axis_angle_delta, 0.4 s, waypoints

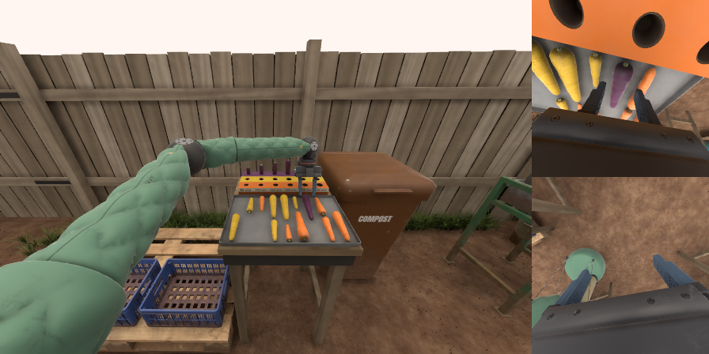R 425 -606 294, 0 0 -100, 0 -100 0, 110. L 858 -23 62, -35 -7 -94, 20 -98 0, 50. Base. Head 12 27. Camera 148 15 500, 87 19 -46, 21 -98 0

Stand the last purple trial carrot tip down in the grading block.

right position: 0.1 0.0 0.0
left position: 0.0 0.0 -4.0; rotation: 0.71 0.29 0.64 0.7
